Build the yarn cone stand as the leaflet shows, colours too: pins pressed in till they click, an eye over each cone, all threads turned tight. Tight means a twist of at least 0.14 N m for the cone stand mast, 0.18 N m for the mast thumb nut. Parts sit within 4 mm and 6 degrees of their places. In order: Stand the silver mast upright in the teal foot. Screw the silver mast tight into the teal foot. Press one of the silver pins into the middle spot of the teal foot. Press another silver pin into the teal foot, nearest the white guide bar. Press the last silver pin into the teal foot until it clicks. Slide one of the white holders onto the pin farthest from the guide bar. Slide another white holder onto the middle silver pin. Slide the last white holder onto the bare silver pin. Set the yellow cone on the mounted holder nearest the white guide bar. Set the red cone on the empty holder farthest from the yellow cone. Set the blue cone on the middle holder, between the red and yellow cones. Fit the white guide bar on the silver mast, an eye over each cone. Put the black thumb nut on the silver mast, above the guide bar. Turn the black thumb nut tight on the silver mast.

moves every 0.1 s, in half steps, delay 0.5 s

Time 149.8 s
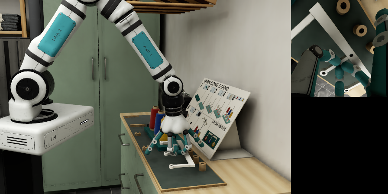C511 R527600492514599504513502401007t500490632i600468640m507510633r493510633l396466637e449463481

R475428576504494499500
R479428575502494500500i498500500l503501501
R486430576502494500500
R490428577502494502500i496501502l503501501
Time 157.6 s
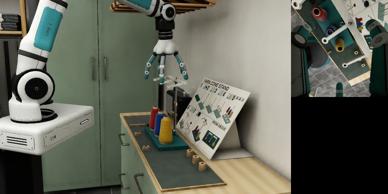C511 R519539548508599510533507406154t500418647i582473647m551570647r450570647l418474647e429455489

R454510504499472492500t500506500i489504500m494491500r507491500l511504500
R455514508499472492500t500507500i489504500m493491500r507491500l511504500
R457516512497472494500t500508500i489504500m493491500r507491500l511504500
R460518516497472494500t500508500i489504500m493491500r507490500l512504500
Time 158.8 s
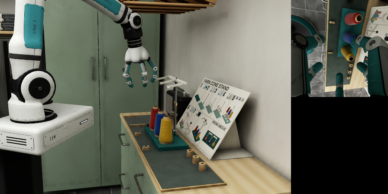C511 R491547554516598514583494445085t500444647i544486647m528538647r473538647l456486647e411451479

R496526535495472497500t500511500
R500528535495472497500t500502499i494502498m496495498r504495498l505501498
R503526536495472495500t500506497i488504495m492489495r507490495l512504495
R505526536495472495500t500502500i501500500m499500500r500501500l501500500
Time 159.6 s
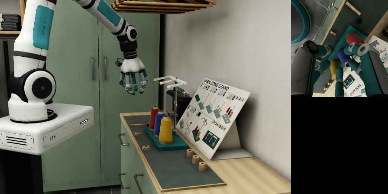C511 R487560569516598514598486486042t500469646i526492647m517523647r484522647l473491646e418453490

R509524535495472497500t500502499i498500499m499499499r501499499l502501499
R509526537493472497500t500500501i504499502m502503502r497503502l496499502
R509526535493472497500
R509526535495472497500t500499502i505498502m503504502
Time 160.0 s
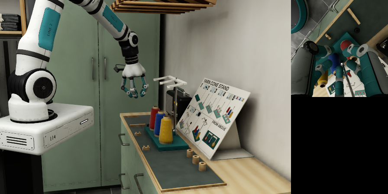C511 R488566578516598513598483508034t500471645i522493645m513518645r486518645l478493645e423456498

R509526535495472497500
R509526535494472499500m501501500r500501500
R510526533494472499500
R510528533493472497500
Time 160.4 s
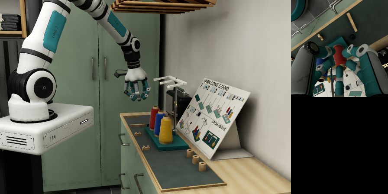C511 R490572586517598511594481530032t500473645i521493644m513518645r487518645l479493644e428460506

R510528531494472499500
R512530530494472499500
R513532528494472499500
R513534524494470499500
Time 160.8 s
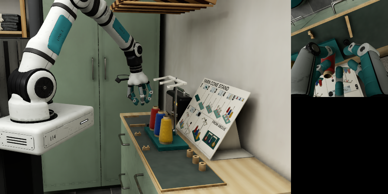C511 R492578594516598510585482550039t500472647i526491647m516522647r484522647l474492647e433465515

R514536520492470501500
R515538516492472501500
R518540509494472501500
R518540499492472501500
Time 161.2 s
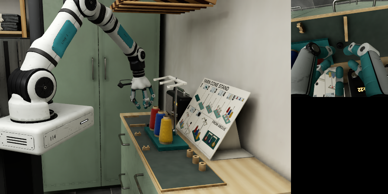C511 R495585602514599508572484568040t500472647i526491647m516522647r484522647l473492647e437472523

R518536488492474503500
R515530481494476503500
R511520482496482503500
R502508489498490500500
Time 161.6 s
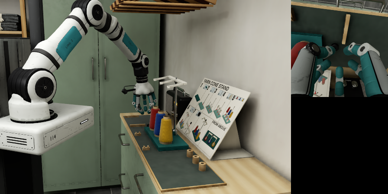C511 R498593607512599504555490583040t500472647i526491647m516522647r484522647l473492647e442480530

R500500498
hold
hold
R498510498
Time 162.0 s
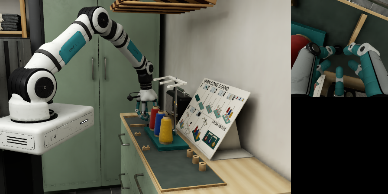C511 R502602605509600501537496593040t500472647i526491647m516522647r484522647l473492647e446485532

R500520500
R500526500
R500526498t500502500i499501500m499498500r501498500l502500500
R498520498t500506500i496502500m497496500r503496500l505501500
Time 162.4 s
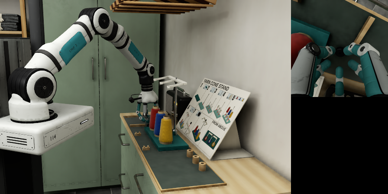C511 R503603604509600501533497594040t500472647i526491647m516522647r484522647l473492647e447486533

R498512498m497496500r503496500
Rt500506500i495501500m497496500r503495500l505502500
Rt500506500i495501500m497496500r503495500l505502500
Rt500506500i495501500m497496500r503495500l505502500
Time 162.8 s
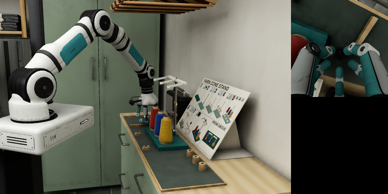C511 R503607604509600501533497594040t500472647i526491647m516522647r484522647l473492647e448488534

Rt500506500i495502500m497495500r504495500l505502500
Rt500501500i495502500m498497500r501499500l506502500
Rt500500499i499500500m499499499r501499499l504501500
Rt500508495i492503495m494492494r507491494l508503495
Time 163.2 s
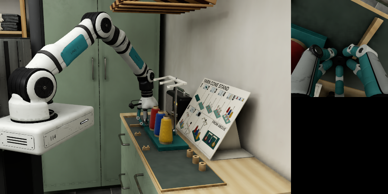C511 R503610604509600501533496594029t500478647i523493647m514519647r487519647l478493647e448490535

Rt500515492i484505490m489485489r512484489l516505489
R500496498t500518490i478507486m486481486r515480485l521507485
R498480498t500517491r514481486l520506487
R491460496500496500500i479506487l519506488
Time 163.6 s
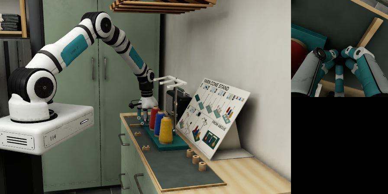C511 R503610604509600501533496594023t500482648i518494648m512516648r488516648l483494648e448490535

R471440485502484502500m485482487
R450430473502472502500r514482487
R439424465502466500500
R436424461502464502500
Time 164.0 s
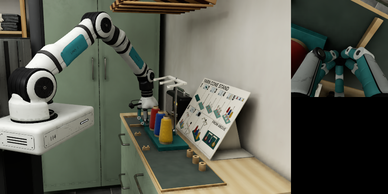C511 R503610604509600501533497594020t500484646i518495646m512515647r489514647l485495646e448490535

R451422454500464502500
R469418445500466502500
R490416437500466502500
R510418433502464502500
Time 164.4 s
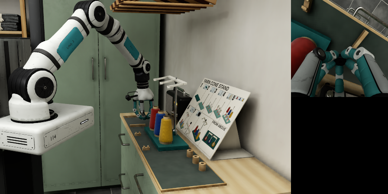C511 R495597600508600503518495598019t500484647i518495646m512515647r489514647l485495646e443480529

R524422432500464502500
R530424433500466500500
R536426432500466500500
R541426434502466500500
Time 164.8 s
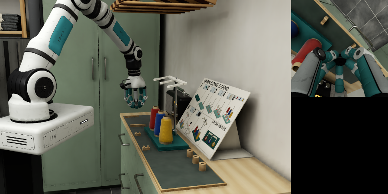C511 R486580590506600507492494599019t500484647i518495646m512515647r489514647l485495646e433465515

R545428435502464500500
R549432434500464500500
R556434439500466498500
R562434450502466498500
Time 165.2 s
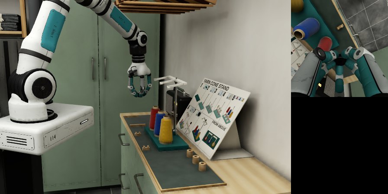C511 R491563575504599510465492594019t500484647i518495646m512515647r489514647l485495646e428458501

R575442468502466500500i478505487m485482486r515483487l518506489
R585456488502466500500
R586478517500466498500
R580494536500468498500
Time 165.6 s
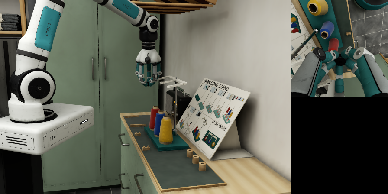C511 R502547561501599512442491581019t500484647i518495646m512515647r489514647l485495646e426455492

R560506538502476498500
R538508530502484498500
R515502516502490498500
hold
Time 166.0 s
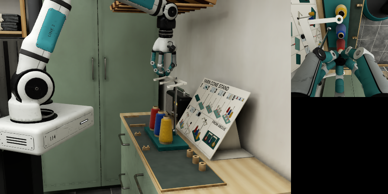C511 R519536556498599514423490563020t500484647i518494646m512515647r490514647l485495646e433457493

hold
hold
R500504500
R500508502
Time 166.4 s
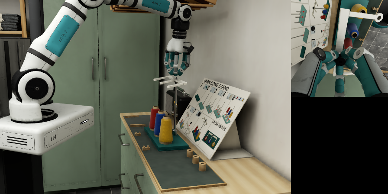C511 R532538564497599513413491549020t500484647i517494646m512515647r490514647l485495646e447465501

R500508500
R498506498498500500500
R496506499496500499500
R494508501494500499500t501515492i478506486l518505489
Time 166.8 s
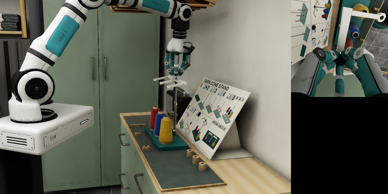C511 R532538564497599514413491548020t500484647i517494646m512515647r490514647l485495646e447466501

hold
hold
hold
R496498501500520500500
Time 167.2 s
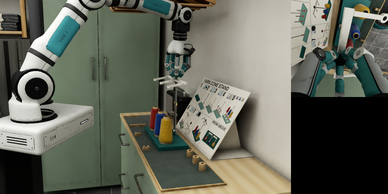C511 R532540564497599512413491548020t500484647i517494646m512515647r490515647l485495646e448466502

R496498501501544504500
R496498499499570506500
R496498499498590511500
R496498501498600511500
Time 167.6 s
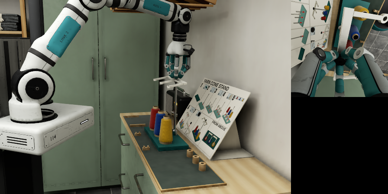C511 R532541564497599510413493548020t500484647i517495646m512515647r490515647l484495646e448467503

R496498501500602510500
R496498501500602510500
R496498501500602510500t501516491m484482485
R496498501500602510500t501515492l518504490
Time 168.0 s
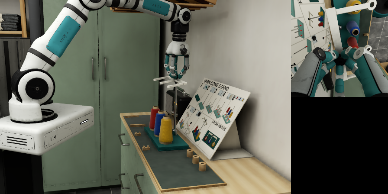C511 R532541564498600510439491579020t500484647i517494646m512515647r490515647l484495646e448466502

R496498503500602510500t501515492m483482485
R498498502500602512500t501515492
R498498502500602512500t501516492
R498498502500602510500t501516492r514484488l517505490
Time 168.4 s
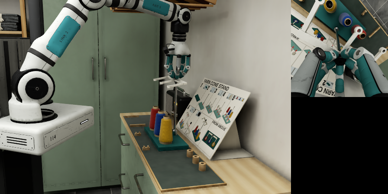C511 R532541564498600510512491599020t500483647i517494646m512515647r490515647l485495646e448466502

R498498502500602510500t501516491
R498498502500602510500t501516491m484483486
R498498502500602510500t501516491i477508485
R498498502500602510500t501516491
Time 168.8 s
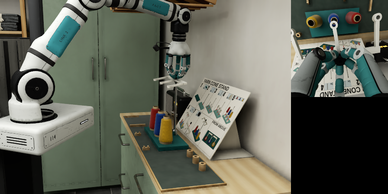C511 R532541564498600510578496562019t500483647i518494647m512515647r490514647l485495646e448466502

R500498502500602510500t502517491
R500498500500602510500t502517491
R500498500500602510500t502517491
R500498500499602508500t502517491r514485489
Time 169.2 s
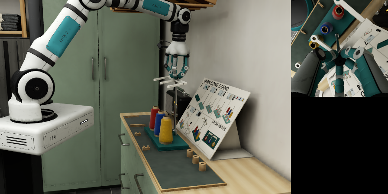C511 R531541564498600509599503489019t500483647i518494647m512514647r490514646l485495646e448467503

R500498500499602508500t502517491
R500498500499602508500t502517490
R500498500500602510500t502517490
R500498500500602510500t502517490l518505489
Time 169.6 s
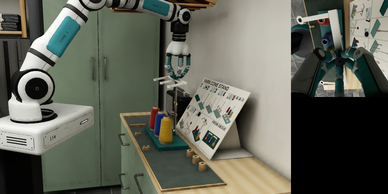C511 R531541564497600509563509423019t500483648i518494647m512514646r490514646l484495646e448467503

R500498498499598508500t502517490i478507485r514484488
R500498498499574506500t502517490
R498498498501546504500t501513493i483505489m488487490r511488491l514504492
R498498498500524502500t500504498i494502497m496495497r504496497l505501497
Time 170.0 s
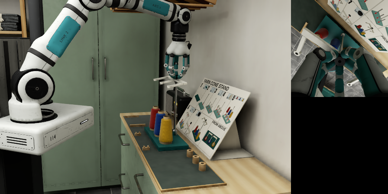C511 R531541565498600509490509401019t500483648i517494647m511514646r490514647l484495646e448467503

R498498498500512500500t500499500i500500501m501500500r501500500l499500500
R498498498502506500500i501500500r500501500
Rt500499500i501500500m500501500
R498496498500488498500r500501499l500500499
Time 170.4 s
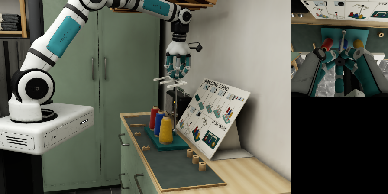C511 R532541565497600510433505426019t500483647i517494646m511515646r489514647l484495646e448467503

R497490496499468496500t500497499i502499499m501502499r499502499l498499499
R495490497503436493500t500493499i506498499m504506499r497505499l494498499
R496494499504408491500i507498500m505506500r496506500l492497500
R498498498502398489500i505499500m503504500r497504500l495498500
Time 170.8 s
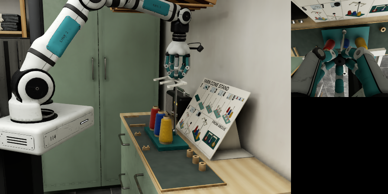C511 R532541565498599510427505432023t500481648i519494647m513516647r488516647l482494647e448467503

R498498498502396489500t500499500i501500501m500501501r499501501
R498498498502394489500m499499500r500499500
R498498498502396489500l501501500
R498498498502396489500i499500500
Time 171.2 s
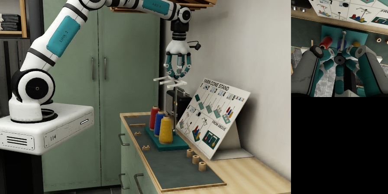C511 R531539564498599510455508411031t500477647i522493646m514519646r487519646l479493646e448466502

R498498498504396489500
R496498499504396489500
R496496499502394489500
R498496498502394489500
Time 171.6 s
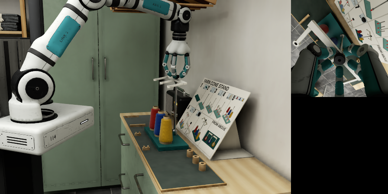C511 R531540564498599510533510406036t500474647i525492647m515521646r484521647l475492646e448466502

R498498498502396489500
R498498498502396489500
R498498498504396489500
R498498498504396489500
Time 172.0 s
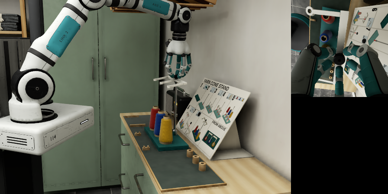C511 R531540564498599510591507458036t500474647i524492647m515521646r484520647l476492646e448466502

R498498498502396487500
R496498499502396487500
R496498499502394489500
R498498498502394489500
